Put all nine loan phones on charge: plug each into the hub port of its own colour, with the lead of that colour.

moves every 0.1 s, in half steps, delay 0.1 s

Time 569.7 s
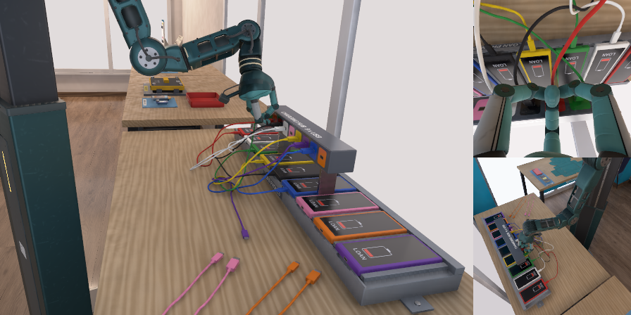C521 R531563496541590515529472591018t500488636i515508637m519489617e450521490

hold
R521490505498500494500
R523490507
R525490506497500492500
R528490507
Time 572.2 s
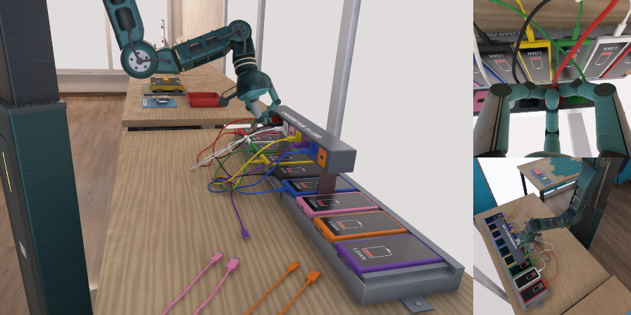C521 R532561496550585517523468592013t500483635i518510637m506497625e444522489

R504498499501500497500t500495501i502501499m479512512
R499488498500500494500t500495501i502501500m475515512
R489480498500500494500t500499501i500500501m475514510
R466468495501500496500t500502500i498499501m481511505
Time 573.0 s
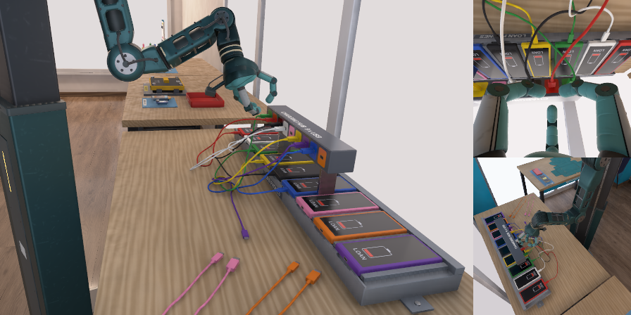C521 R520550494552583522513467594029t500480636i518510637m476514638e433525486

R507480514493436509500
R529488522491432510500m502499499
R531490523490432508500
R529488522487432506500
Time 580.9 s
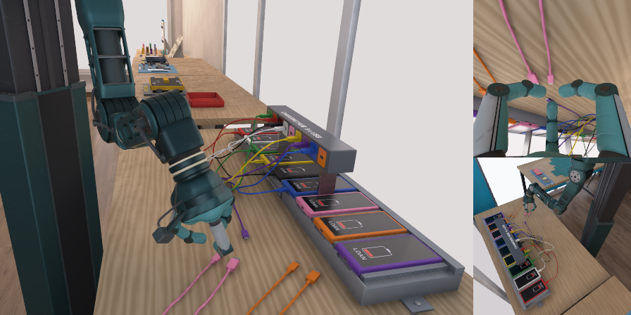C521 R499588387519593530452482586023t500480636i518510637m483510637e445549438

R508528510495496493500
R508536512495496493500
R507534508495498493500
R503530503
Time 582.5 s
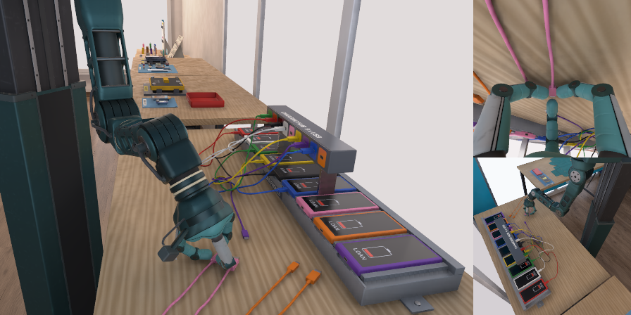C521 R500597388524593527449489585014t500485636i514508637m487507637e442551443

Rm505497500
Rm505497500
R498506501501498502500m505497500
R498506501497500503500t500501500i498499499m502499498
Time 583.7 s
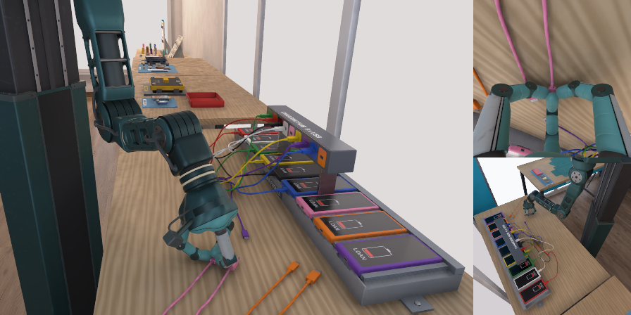C521 R500598388516598512451498587006t500485636i514508636m502499630e442552447

R501492502
R500488500t500507495i490494493m499500500
R500484500t500505497i493496496m496502503
Rt500504497i494497496m495503503
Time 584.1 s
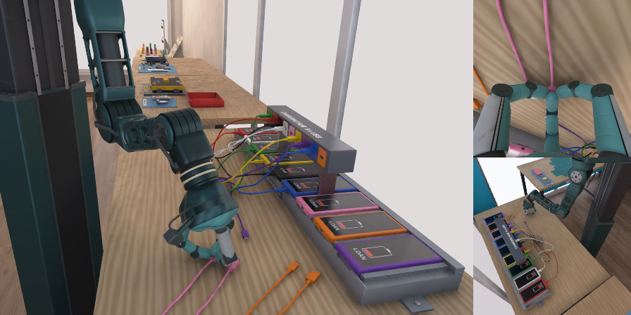C521 R500597388515598513451496587006t500485636i514508637m502499630e442552447

Rm496502503
hold
hold
R510482509503508501500t500506496i492495494m502499498
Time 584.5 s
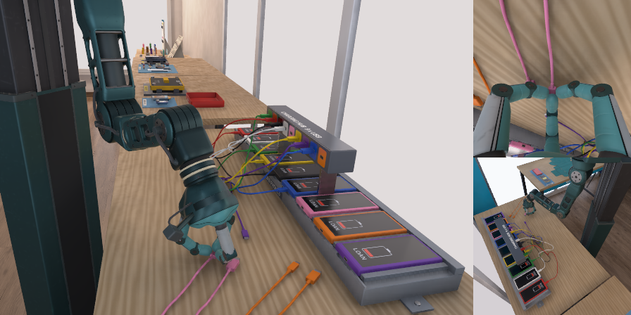C521 R500596388515598513451496587006t500485636i514508637m498501633e442552447

R520466521504516501500t500507495i490494493m503498497
R532458531505526502500t500508495i489494493m504497497
R540464537507534502500
R544476535504536501500t500509495i488493492
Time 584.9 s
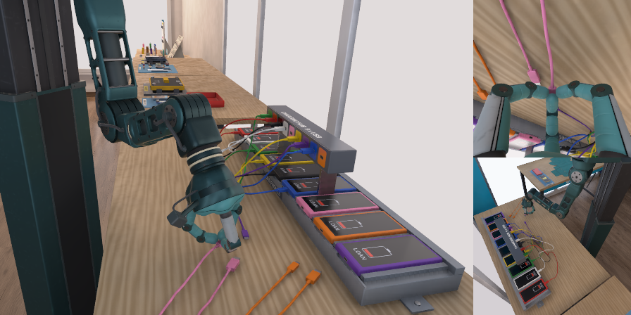C521 R505589393516598514463493593004t500485636i514508637m500500631e446551447

R540492530503532501500t500510493i486492489m504498497
R538500525501530502500t500510494i487493490m503498498
R537504521501530502500t500508495i489494492m501500500
R535504522503528501500
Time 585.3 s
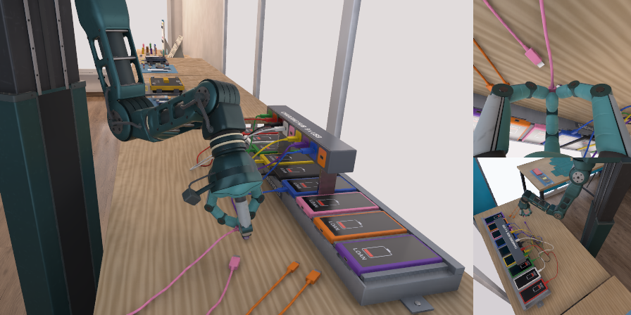C521 R513587399519598511486492599006t500485637i514508637m503498629e451550448

R536504524503528501500
R536504524501528502500
R536504524501528504500
R536502524501528502500
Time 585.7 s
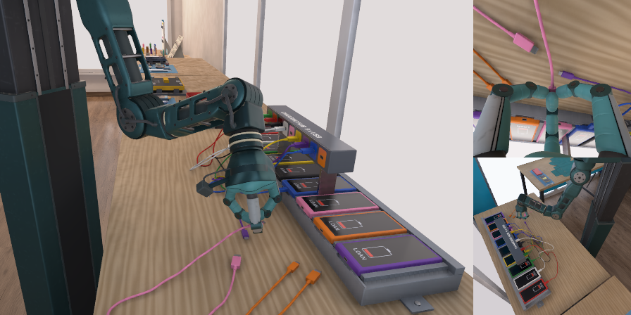C521 R521588404519598508507490599006t500485637i514508637m502499630e457548448

R536504524503528501500
R533504520503526501500
R527502516503522501500
R516500509500512500500
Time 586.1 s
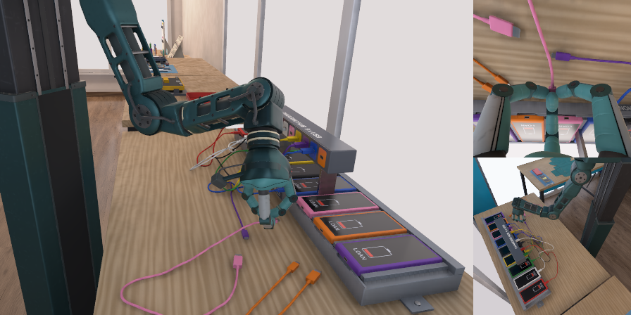C521 R528589408520598506526489596006t500485637i514508637m502499630e463546448

R506500504500504500500
hold
hold
hold
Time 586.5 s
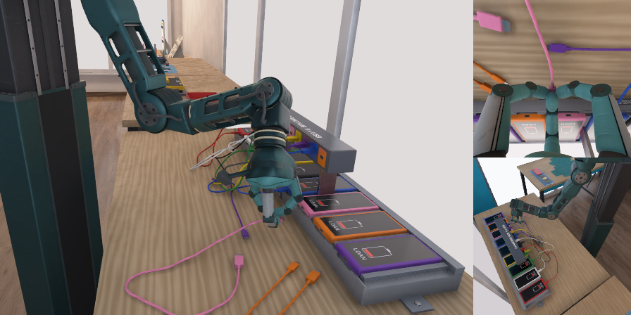C521 R529589409520598505529489595006t500485637i514508637m502499630e464545449

R511500513498500501500
R520498527496498501500
R527498535494498502500
R528498537494498502500
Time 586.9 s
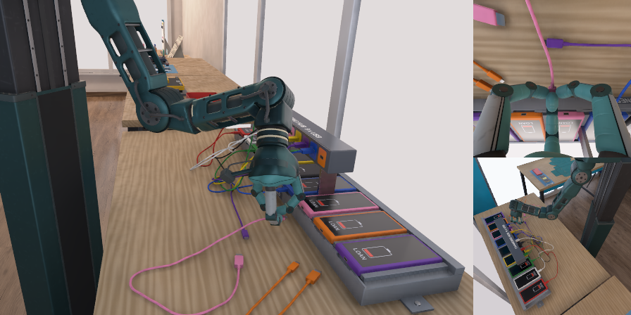C521 R532589412519598503529491595006t500485637i514508637m502499630e466545450

R530498536
R528498532496498501500
R524498521
R521498512
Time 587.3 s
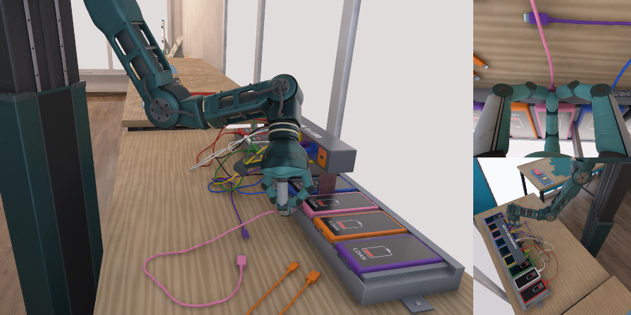C521 R538589419518598500528495596006t500485637i514508637m502499630e470543453

R518500504
R514502504
hold
Rt500509494
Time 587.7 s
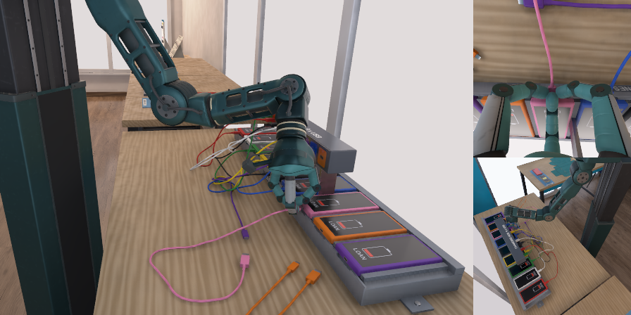C521 R541589420518598500528495596006t500485637i514508637m502499630e473542453

hold
hold
hold
hold
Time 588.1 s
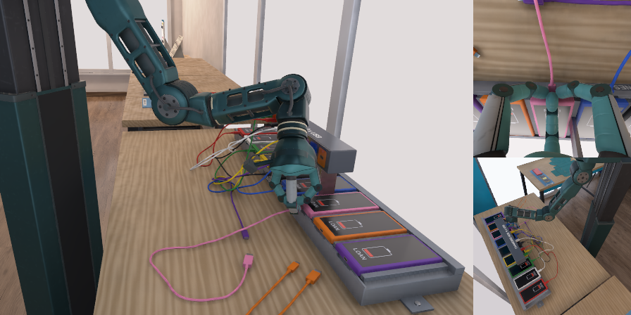C521 R541589420518598500528495596006t500485637i514508637m502499630e473542453

hold
hold
hold
hold
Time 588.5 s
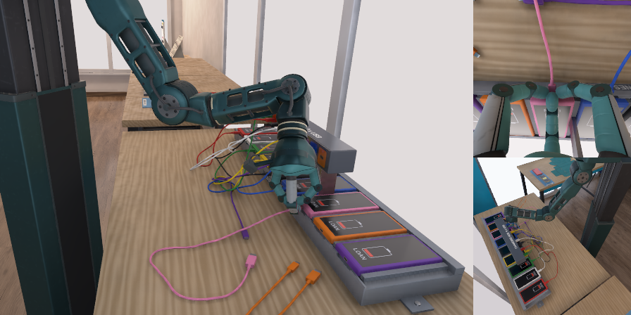C521 R541589420518598500528495596006t500485637i514508637m502499630e473542453

hold
hold
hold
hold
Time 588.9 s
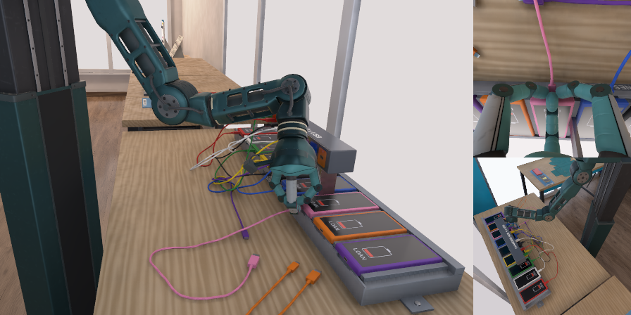C521 R541589420518598500528495596006t500485637i514508637m502499630e473542453

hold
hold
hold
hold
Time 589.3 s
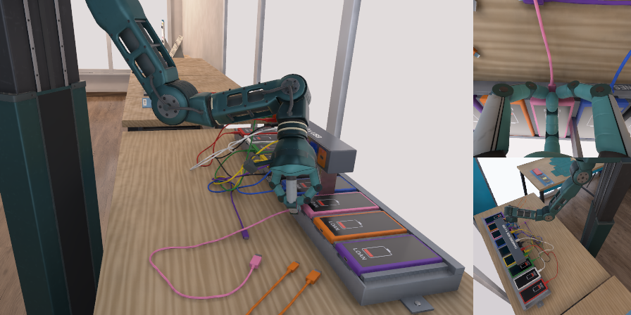C521 R541589420518598500528495596006t500485637i514508637m502499630e473542453

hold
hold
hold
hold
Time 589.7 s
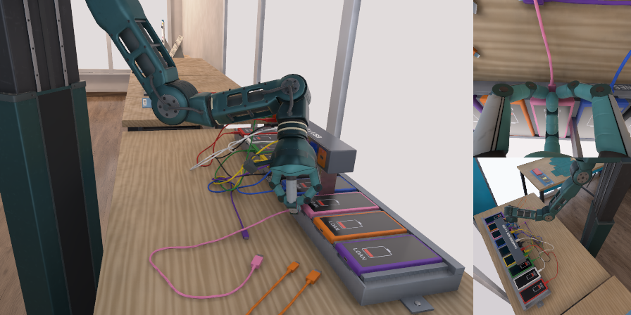C521 R541589420518598500528495596006t500485637i514508637m502499630e473542453

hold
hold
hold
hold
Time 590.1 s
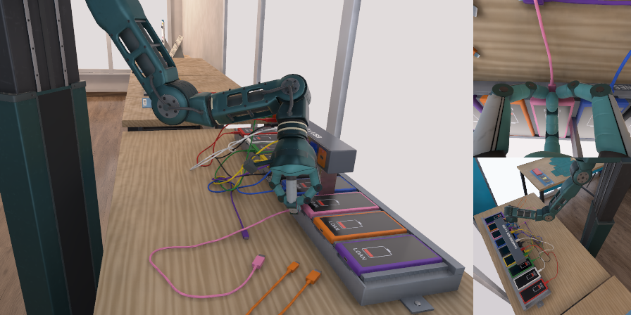C521 R541589420518598500528495596006t500485637i514508637m502499630e473542453

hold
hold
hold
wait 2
R489500498i491494493
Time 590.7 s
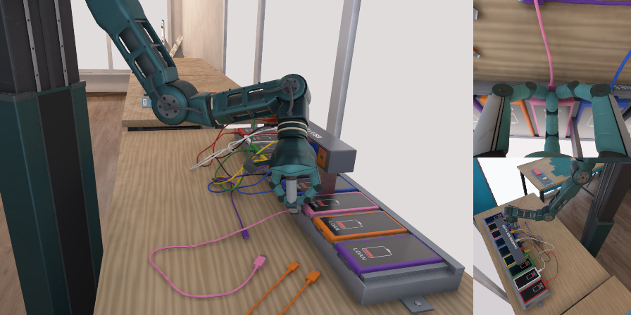C521 R541589420518598500528495596006t500485637i514508637m502499630e473542453

R477504493t500508494i491494494m499501501
R465510491i492494494
R463516490t500507495i492495495m498501502
R463520490502500499500i493495495
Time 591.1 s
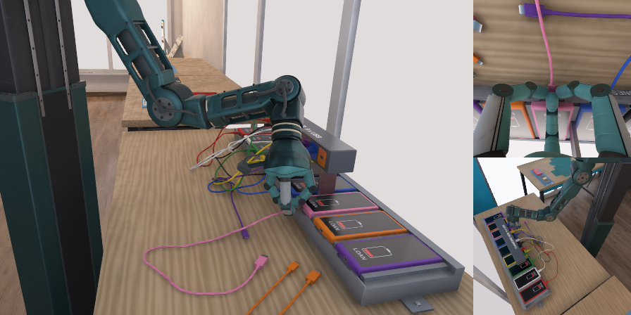C521 R536590419518598500528495596005t500485637i514508637m502499630e467545453

R464526489504500501500i493495495
R469528490504500501500i493495495m498501502
R473530490504500499500i493495495
R483526495504500499500
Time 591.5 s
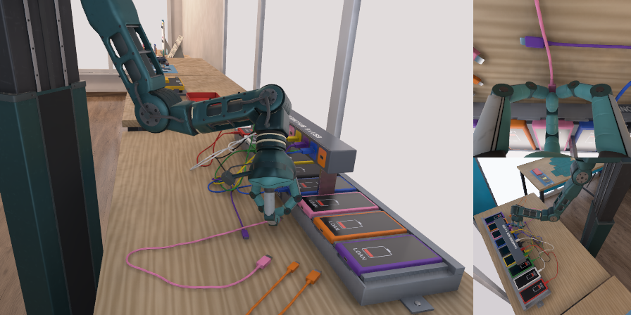C521 R529595417518598503528492596005t500485637i514508638m501499631e461547453

R491522499i493495495
Ri492495494m499501501
hold
R500504500t500508494i491494494m500500499
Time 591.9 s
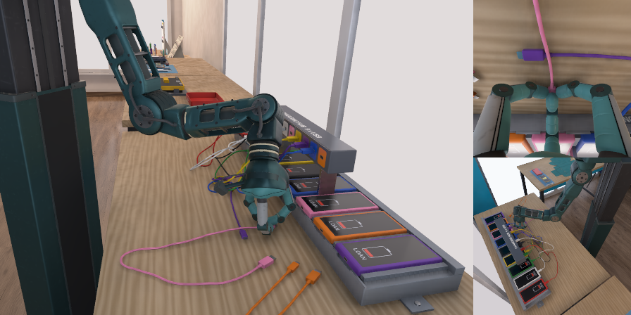C521 R527599417519598504528491596005t500485637i514508637m501499631e460548453

Rt500509494i490493493m502499499
Rt500510493i489492492m503498498
Rt500508494i491494493m502499498
Rt500503498i497498498m500500499
R500502500t500499500i501500500m498501500
R498502501t500498500i501501500m497501501
R496504501500498500500t500498500i502501500m497502501
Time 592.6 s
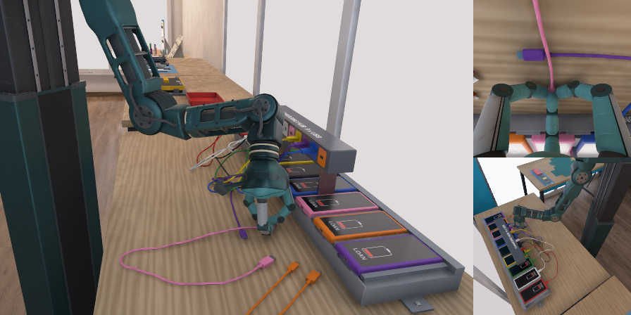C521 R527599417519598504528491596005t500485637i514508637m501499630e460548453

R496504501t500498500
R496504501
R498504501i502501502
Ri503502502
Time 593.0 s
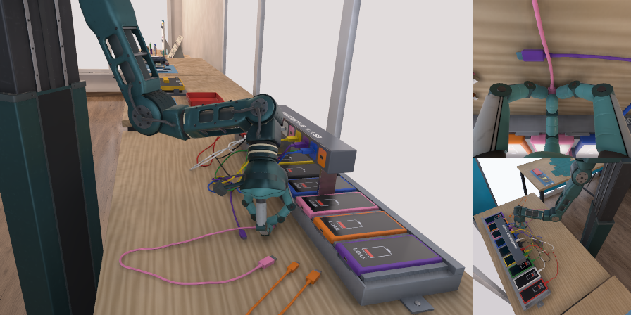C521 R527599417519598504527491596006t500483636i514508636m499501630e459548453

Rt500498501
hold
Rt500503501i499499501m497502506
R498506501t500505501i497498501
Rt500505500
R500508500t500501500i499500500m496502505
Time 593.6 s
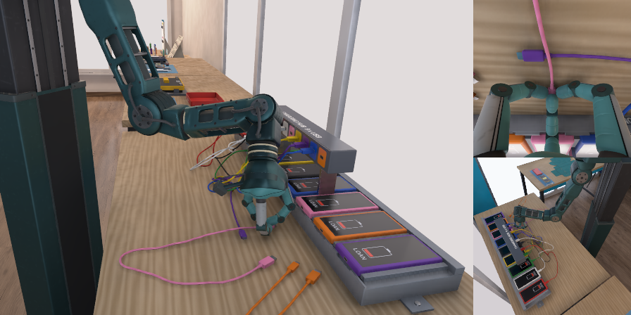C521 R527599417519598504527491596005t500485637i514508637m499501632e459548453

Rt500504497i495497496m500500501
Rt500507495i491495493m504498498
R501510502t500510493i488493491m506496496
hold
Rm503498498
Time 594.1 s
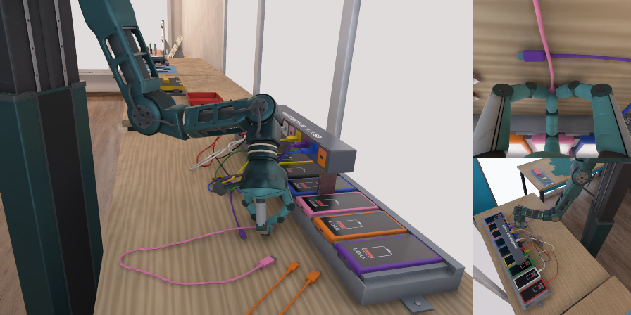C521 R527599416519598504527491596005t500485637i514508637m502499630e459548453

R500506500m502499499
R500502500
R501496502
R501490502
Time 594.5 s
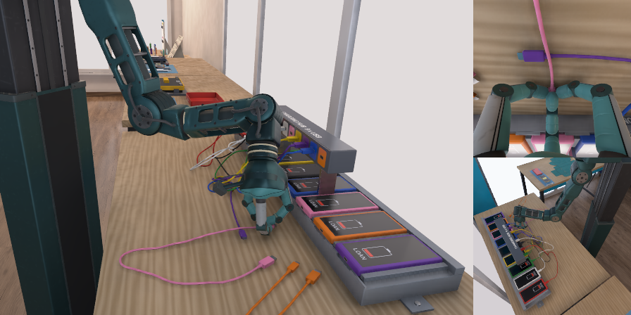C521 R527599416518598504527491596006t500485637i514508637m503498630e459548453

R500486500t500508494i490494492m499500500
R500484500t500505496i493496495m497502503
Rt500504497i494497496m496502503
hold
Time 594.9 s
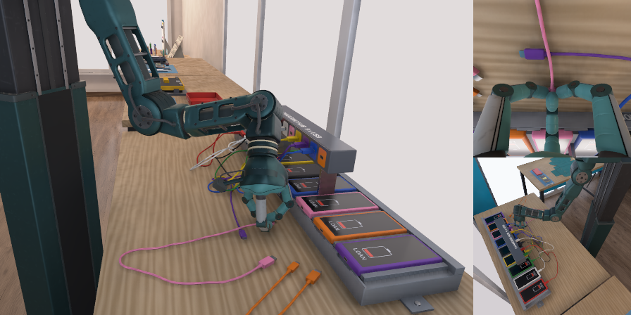C521 R527596417519598504527491596006t500485637i514508637m502499630e459548453

hold
Rt500505496i494497495
R507490502t500508494i490494492m502499498
R521478505499502503500t500512491i485492488m507496494
